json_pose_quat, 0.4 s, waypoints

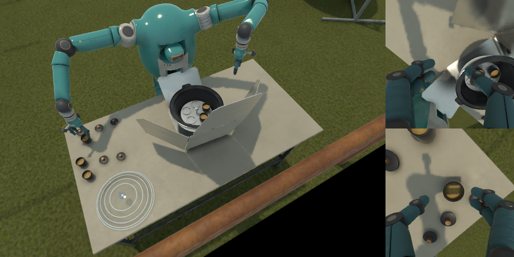R 385 -654 98, 12 -6 -99, -60 -80 -2, 72, tips 0 -45 145, 12 44 147, -12 44 147. L 386 312 332, 0 0 -100, 82 -58 -1, 51, tips 0 35 146, 12 -33 147, -12 -34 147. Base. Camera 1190 -216 1185, -50 16 -85, 31 95 0
{"right": {"position": [0.385, -0.654, 0.098], "rotation": [0.010, 0.947, -0.315, 0.064], "gripper": 0.072, "thumb": [0.000, -0.045, 0.145], "index": [0.012, 0.044, 0.147], "middle": [-0.012, 0.044, 0.147]}, "left": {"position": [0.386, 0.312, 0.332], "rotation": [0.003, -0.888, -0.460, 0.001], "gripper": 0.051, "thumb": [0.000, 0.035, 0.146], "index": [0.012, -0.033, 0.147], "middle": [-0.012, -0.034, 0.147]}, "base": [0.000, 0.000, 0.000]}

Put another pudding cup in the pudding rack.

{"right": {"position": [0.383, -0.655, 0.088], "rotation": [0.011, 0.947, -0.314, 0.065], "gripper": 0.067, "thumb": [0.000, -0.040, 0.145], "index": [0.012, 0.039, 0.147], "middle": [-0.012, 0.039, 0.147]}, "left": {"gripper": 0.052, "index": [0.012, -0.034, 0.147]}}
